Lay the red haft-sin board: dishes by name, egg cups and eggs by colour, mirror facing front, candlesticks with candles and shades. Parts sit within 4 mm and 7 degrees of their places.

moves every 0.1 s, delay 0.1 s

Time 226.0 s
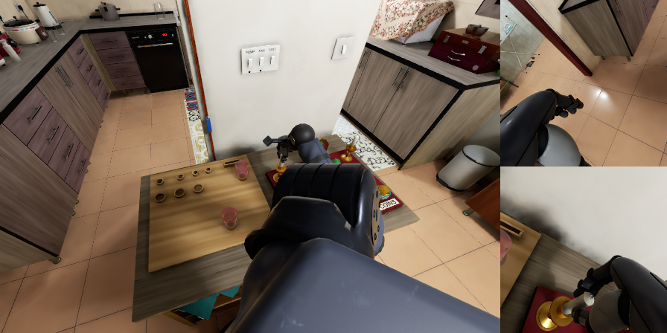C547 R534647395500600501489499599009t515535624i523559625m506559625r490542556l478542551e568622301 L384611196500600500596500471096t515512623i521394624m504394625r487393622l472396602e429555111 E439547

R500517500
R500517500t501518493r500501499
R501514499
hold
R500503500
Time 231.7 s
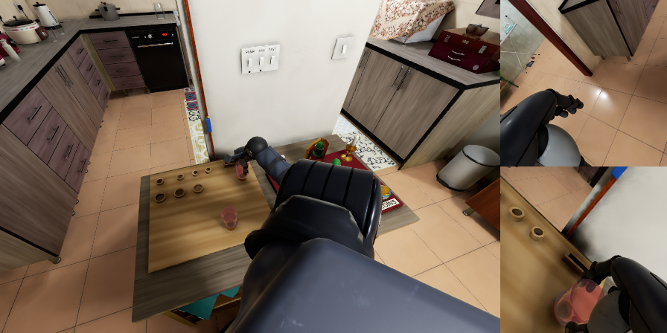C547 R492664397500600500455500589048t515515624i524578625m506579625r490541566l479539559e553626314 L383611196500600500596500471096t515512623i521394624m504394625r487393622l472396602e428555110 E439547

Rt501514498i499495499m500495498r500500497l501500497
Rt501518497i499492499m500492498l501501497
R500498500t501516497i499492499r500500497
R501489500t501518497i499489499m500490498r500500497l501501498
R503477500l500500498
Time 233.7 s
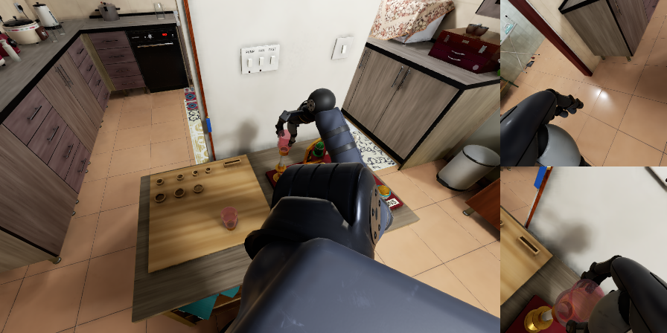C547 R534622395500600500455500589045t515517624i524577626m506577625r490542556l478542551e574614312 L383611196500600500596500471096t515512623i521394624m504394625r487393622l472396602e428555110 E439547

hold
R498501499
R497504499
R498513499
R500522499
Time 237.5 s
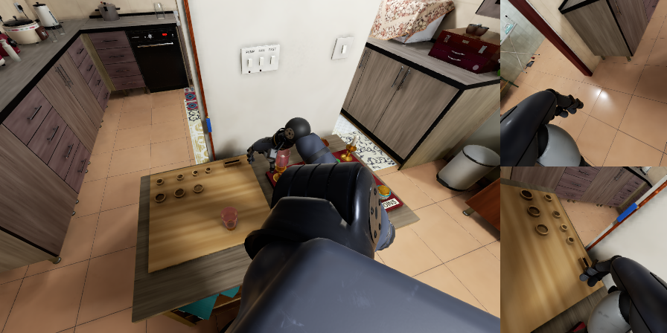C547 R510639376500600500418500557074t515502625i524591626m506591625r490540566l479539560e573618304 L383611196500600500596500471096t515512623i521394624m504394625r487393622l472396602e428555110 E439547

R477505474500482500500
R478505474499483500500
R478506473499483500500
R479507472500482500500
R479507471500482501500
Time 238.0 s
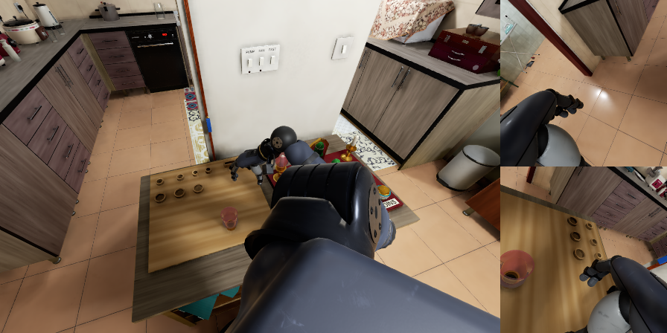C547 R497642361500600500403500526074t515502625i524591626m506591625r490540566l479539560e574617304 L383611196500600500596500471096t515512623i521394624m504394625r487393622l472396602e428555110 E439547

R480509470500483501500
R481510470500483500500
R483513470499483500500
R484517471499484500500
R488518478500488500500
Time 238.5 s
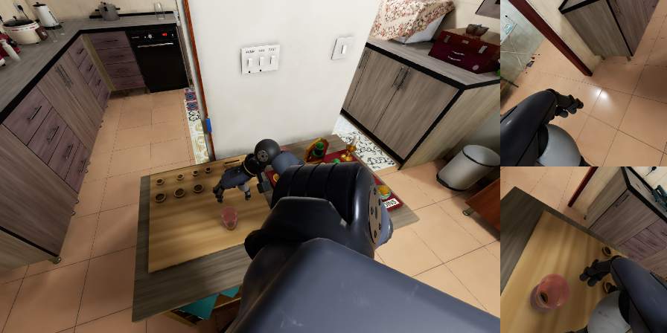C547 R486648345500600500400500492074t515502625i524591626m506591625r490540566l479539560e573617306 L383611196500600500596500471096t515512623i521394624m504394625r487393622l472396602e428555111 E439547

R494517487500493501500e496506495
R498511494e497505495
Re499501498
R500500500500500500500
hold
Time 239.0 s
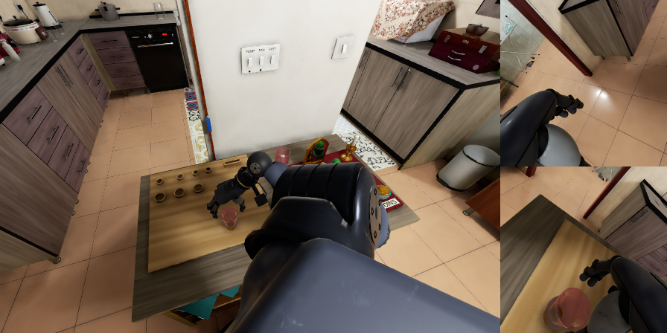C547 R482654338500600500402500480074t515502625i524591626m506591625r490540566l479539560e572619305 L383610196500600500596500471096t515512623i521394624m504394625r487393622l472396602e428555111 E439547

R500501500
R500510501
R500519501
R500522500
R500519500
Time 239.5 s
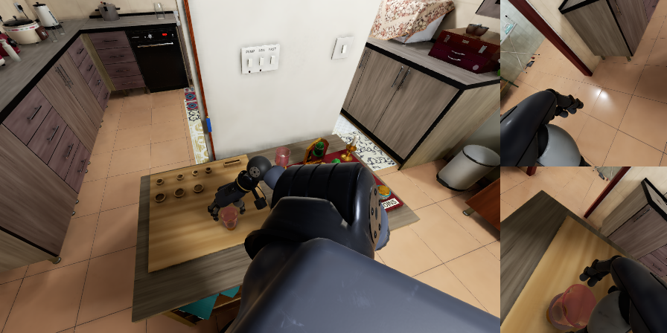C547 R482660338500600500402500480074t515502625i524591626m506591625r490540566l479539560e571619304 L383610196500600500596500471096t515512623i521394624m504394625r487393622l472396602e428555111 E439547

R500511500
hold
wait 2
Rt500507500i500493500m500492500
Rt500511500i500489500m500488500
Rt500511500i500490500m500488500
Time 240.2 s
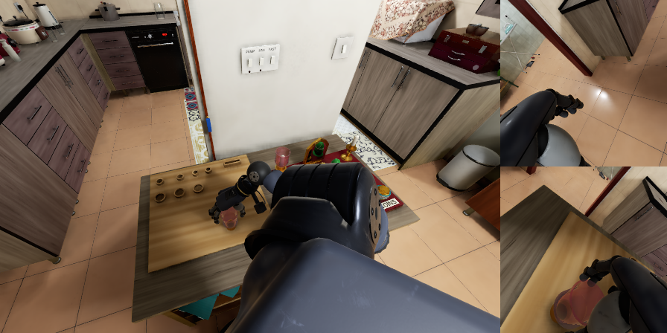C547 R482664338500600500402500480072t515503625i524590626m506590625r490540566l479539560e571620302 L383610196500600500596500471096t515512623i521394624m504394625r487393622l472396602e428555111 E439547

Rt500510500i500489500m500488500
Rt500510500i500495500m500495500
Rt500503500i500494500
Rt500501499i500498499m500497499r500500499
Rt500508499i499494499m500493498r500500497l500501498
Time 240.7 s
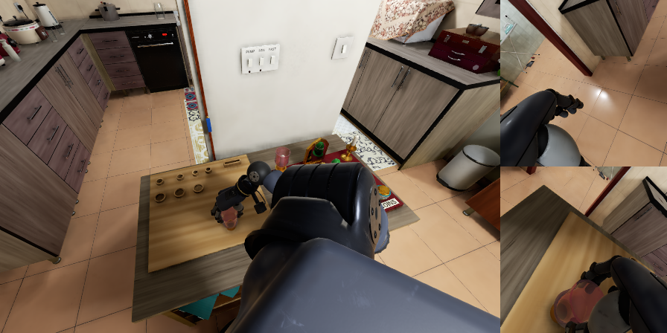C547 R482664338500600500402500480047t515515625i524577626m506577626r490540566l479539560e571620302 L383610196500600500596500471096t515512623i521394624m504394625r487393622l472396602e428555111 E439547

Rt501517497i499492498m500490497l501500497
Rt501519497i499492499r500500497
R501494500t501520497i499491499m500490498r500500497l501500497
R502483501m500489498r500500497
R509473506500503500500r500500497l500500498e506495502
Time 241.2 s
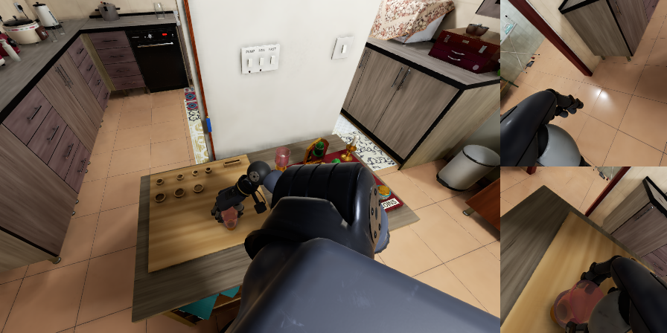C547 R483663338500600500402500480045t515515624i524575625m506575625r490540563l479539557e571620303 L384610196500600500596500471096t515512623i521394624m504394625r487393622l472396602e428555110 E439547

R521468514500509500500r500500497l500500498
R532468520500514500500
R538472524500516500500r500501497l500501498
R541476526499517500500
R542478527499517499500
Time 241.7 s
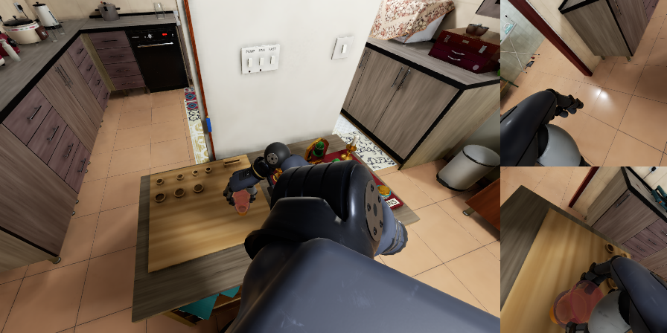C547 R495647347499600500400499499045t515515624i524575626m507575626r490540559l479540553e578615300 L383610196500600500596500471096t515512623i521394624m504394625r487393622l472396602e428555111 E439547

R542481528500518499500t502520497r500501499l500501499
R543483528500518500500
R544484528500518500500e505496491
R543484529500518499500r499501499l500501499
R544484529500518499500
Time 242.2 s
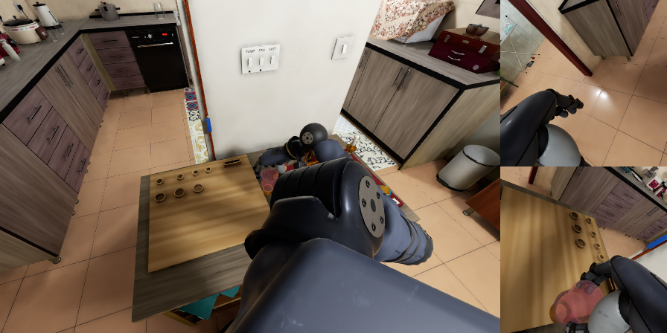C547 R519636362499600500406499533045t515515625i524575626m507575626r490541557l478541552e584611293 L383610196500600500596500471096t515512623i521394624m504394625r487393622l472396602e428555110 E439547

R544485529501518499500
R543486528501519499500
R544486528500519499500
R544487529500518499500
R544488529500518500500
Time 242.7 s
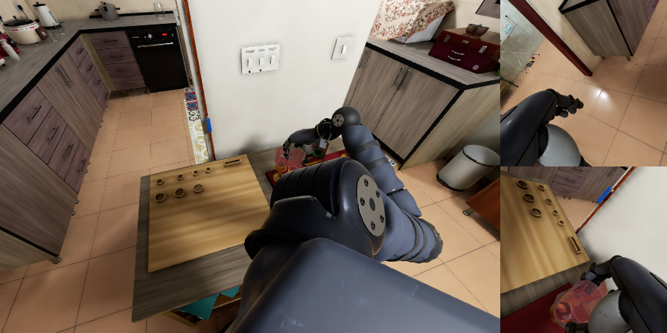C547 R544628378500600500423500564045t516515625i524575626m507575626r490542556l478542551e587607294 L383610196500600500596500471096t515512623i521394624m504394625r487393622l472396602e428555110 E439547

R544488529500519500500
R545488529500519499500
R544489529501519499500
R544490529501519499500
R545491529500519499500
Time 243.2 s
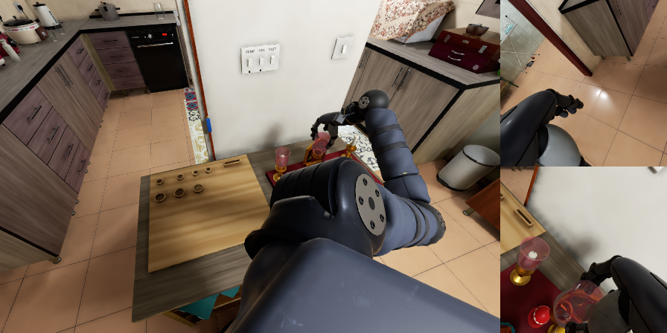C547 R569622394499600500451500587045t516515625i524575626m507575626r490542556l478542551e589602301 L383610196500600500596500471096t515512623i521394624m504394625r487393622l472396602e428555110 E439547

R545491529500519499500
R544492529501519499500
R544493530501518499500
R545494530500518499500
R545496529500519499500
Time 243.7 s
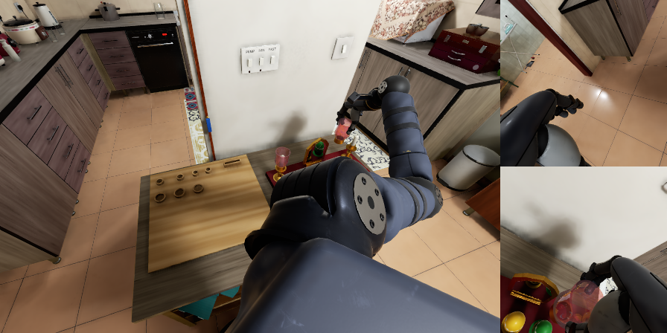C547 R594617410499600500484500599045t516515625i524575626m507575626r490542556l478542551e589594313 L383610196500600500596500471096t515512623i521394624m504394625r487393622l472396602e428555110 E439547

R544500529500519499500
R544504529501519499500
R536509524501516498500
R523515516500510498500
R512513508500505498500
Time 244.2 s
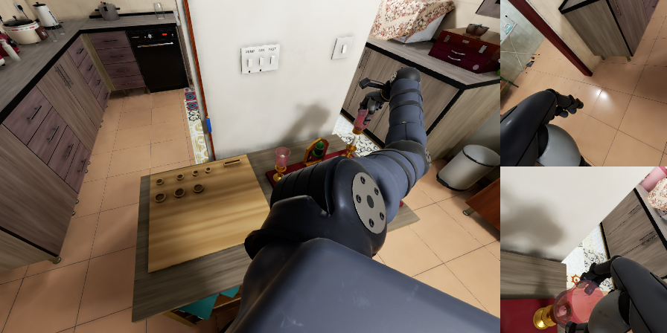C547 R617619425499600500519500598045t516515625i524575626m507575626r490542556l478542551e585583329 L383610196500600500596500471096t515512623i521394624m504394625r487393622l472396602e428555110 E439547

R505506503
hold
hold
hold
R500512501
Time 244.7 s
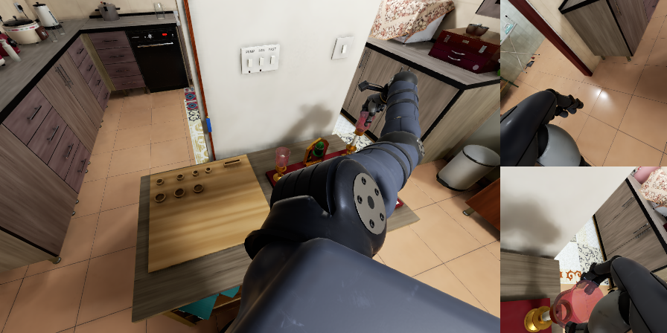C547 R620622427500600500523500597045t516515625i524575626m507575626r490542556l478542551e583581332 L383610196500600500596500471096t515512623i521394624m504394625r487393622l472396602e428555110 E439547

R500524502
R500529501
R500529500t500519496r500501499
R500523499
R500514500
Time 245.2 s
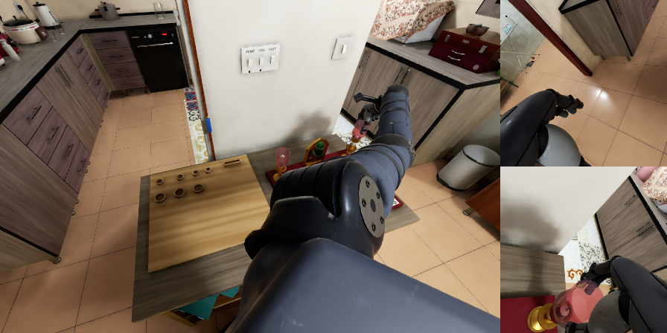C547 R620634428500600500523500597045t515515624i524575626m507575626r490542556l478542551e580584333 L383610196500600500596500471096t515512623i521394624m504394625r487393622l472396602e428555110 E439547

R500511500
R500511500
R500511500
R500509500
R500506500
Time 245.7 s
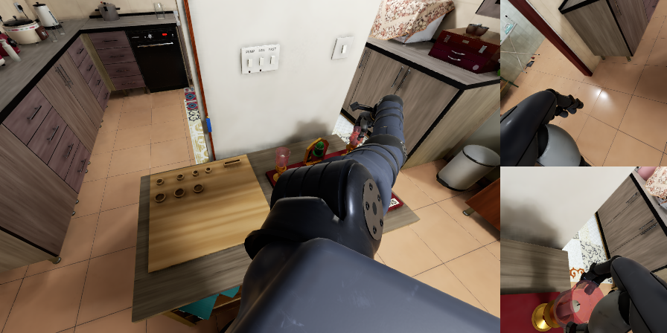C547 R621642428500600500523500597045t515515624i524575626m507575626r490543556l478542551e578585335 L383610196500600500596500471096t515512623i521394624m504394625r487393622l472396602e428555110 E439547

hold
hold
R500500499
hold
hold
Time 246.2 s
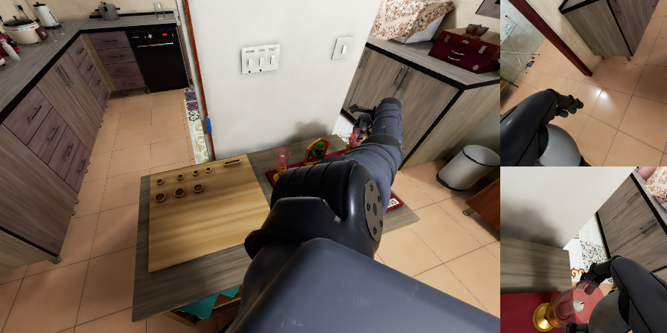C547 R620643428500600500523500597045t515515624i524575626m507575626r490543556l478542551e578585336 L384610196500600500596500471096t515512623i521394624m504394625r487393622l472396602e429555111 E439547

R500500500t502519497m499489496
Rt501515498i500493499m499491497
Rt500505500i500498500m500497500
Rt500499500i500501500m501501500
Rt500498500i500502500m501503500
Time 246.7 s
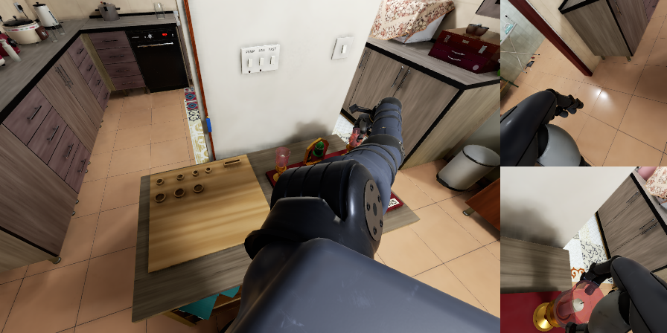C547 R621643428500600500523500597045t515514624i524575626m506575626r490543556l478542551e578586336 L384610196500600500596500471096t515512623i521394624m504394625r487393622l472396602e428555110 E439547

Rt500497500i500504500m500504500
Rt500496500i500505500m500504500
Rt500490500i500513500m500512500r500498504l501498503
Ri500512500m500512500r500499503l500499503
Rt500494500r500498507l501498505
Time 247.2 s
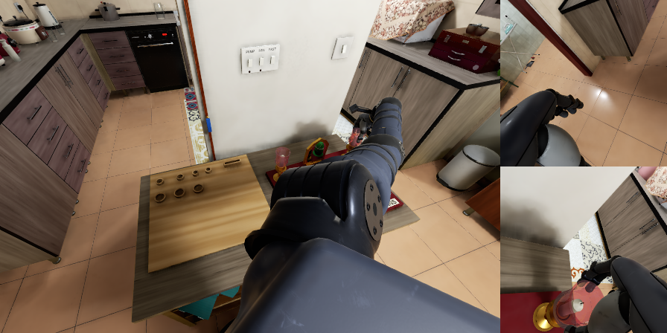C547 R620643428500600500523500597058t515509624i524582626m507582626r490542556l478542551e578585336 L383610196500600500596500471096t515512623i521394624m504394625r487393622l472396602e428555110 E439547

Rr500499504l500499503
R500498500l500500502
R500489500r500500502l500500502
R501478499r500500502
R503467493r500500502
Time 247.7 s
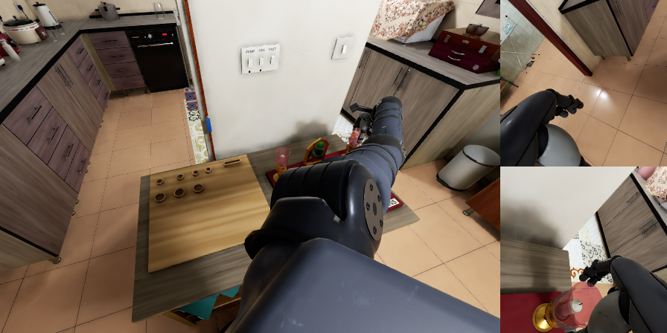C547 R620641428500600500523500597073t515502624i524590626m507591626r490540563l478540556e578585335 L383610196500600500596500471096t515512623i521394624m504394625r487393622l472396602e428555110 E439547

R505461484r500500502l501500502
R510465472r500500502
R514474463
R516483457500500501500l500499501e514515465
R517489455e510517465
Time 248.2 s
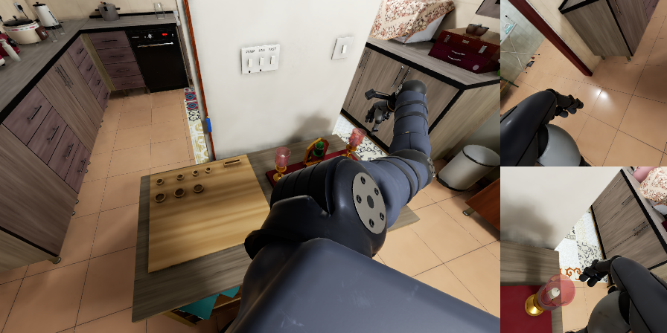C547 R625624417501600500523500597073t515502624i524590626m507591626r490540566l479540559e588587322 L384610196500600500596500471096t515512623i521394624m504394625r487393622l472396602e428555111 E439547

R518494454e510513464
R516497456
R513498465
R509499477e501507485
R504500489e498506495
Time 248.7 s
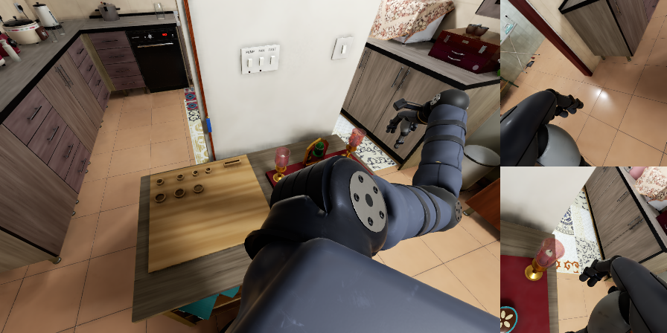C547 R633620393500600500523500597073t515502624i524590626m507591626r490540566l478539560e593594303 L383611196500600500596500471096t515512623i521394624m504394625r487393622l472396602e428555111 E439547

hold
hold
hold
hold
hold
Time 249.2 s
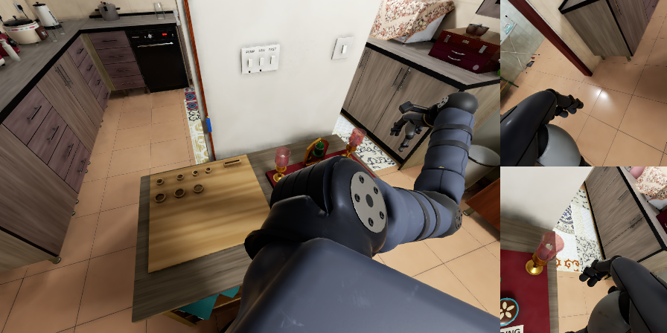C547 R634620390500600500523500597073t515502624i524590626m507591626r490540566l478539560e593596302 L383611196500600500596500471096t515512623i521394624m504394625r487393622l472396602e428555110 E439547

R500500500
hold
hold
hold
hold
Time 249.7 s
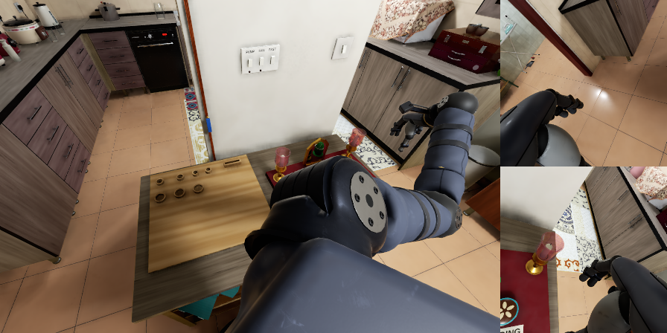C547 R635620390500600500523500597073t515502624i524590626m507591626r490540566l478539560e593596302 L383611196500600500596500471096t515512623i521394624m504394625r487393622l472396602e428555110 E439547

hold
hold
hold
hold
hold
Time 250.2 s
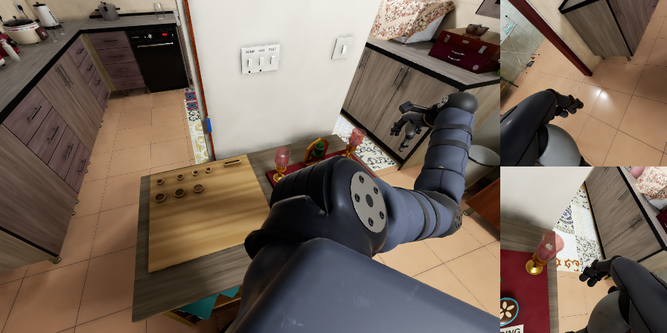C547 R635620390500600500523500597073t515502624i524590626m507591626r490540566l478539560e593596302 L383611196500600500596500471096t515512623i521394624m504394625r487393622l472396602e428555110 E439547

done
